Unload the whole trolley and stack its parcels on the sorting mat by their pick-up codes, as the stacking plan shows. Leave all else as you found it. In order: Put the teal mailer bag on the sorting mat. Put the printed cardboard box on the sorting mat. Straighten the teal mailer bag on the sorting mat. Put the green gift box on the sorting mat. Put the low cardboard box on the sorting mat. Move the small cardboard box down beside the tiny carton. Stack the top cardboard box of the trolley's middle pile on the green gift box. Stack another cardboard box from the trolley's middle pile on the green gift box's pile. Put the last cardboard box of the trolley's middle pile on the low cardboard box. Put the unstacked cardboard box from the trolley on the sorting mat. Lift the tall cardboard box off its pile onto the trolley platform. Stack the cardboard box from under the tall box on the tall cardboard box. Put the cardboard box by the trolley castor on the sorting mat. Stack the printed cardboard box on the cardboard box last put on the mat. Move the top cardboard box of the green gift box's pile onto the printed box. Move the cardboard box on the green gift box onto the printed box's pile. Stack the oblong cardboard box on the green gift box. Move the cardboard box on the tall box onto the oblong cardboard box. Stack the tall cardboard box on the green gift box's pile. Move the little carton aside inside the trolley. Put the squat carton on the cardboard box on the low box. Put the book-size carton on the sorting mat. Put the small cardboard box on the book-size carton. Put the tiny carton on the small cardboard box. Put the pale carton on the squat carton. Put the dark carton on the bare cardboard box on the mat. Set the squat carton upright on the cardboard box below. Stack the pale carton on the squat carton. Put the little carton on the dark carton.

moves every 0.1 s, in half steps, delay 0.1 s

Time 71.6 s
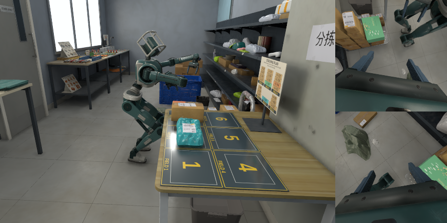C520 R516643824527582551588500453092e532601728 L568606874473582449412500547093e510580905

R515516474496498500500 L496526480504490500500
R524528458491496500500 L493544468508486502493
R531538444489492499493 L489560459513480502500
R542546431487492500500 L489574450514476502495
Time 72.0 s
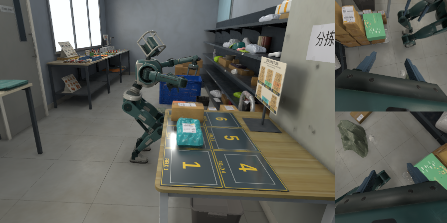C520 R521649816525585547590497457078e531601718 L566615868478585452407497537080e506584908

R546550422485490499493 L487582445514472502500
R547552421484490501500 L486586442514470502500e483516512
R548552419484490501493 L484586441515470501500
R550552420485492499500e480488444 L484584441517472502500
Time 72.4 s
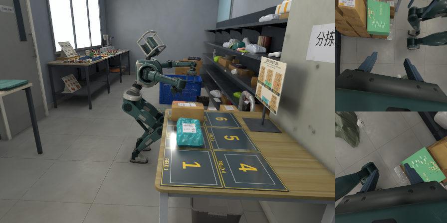C520 R530659801522589539593493463067e528601707 L563631857485589457402492518075e503587910

R548554419485492499493 L484584441516472503500
R550552420485490499500 L484584441514472502500
R549552421484490501493 L484584441515470501500
R547552421484490501500 L484584441517470502500e529518476
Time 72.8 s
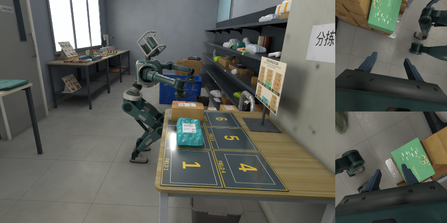C520 R541671783520593530595489471053e523599695 L560650844492594466401490495075e504592909

R548552419485490499494 L484584441516472503500e534518472
R551552418483490498500 L484584441514472502500
R549552421483492498500 L483584443514472502500
R549550421485492499500 L483582443515472501500
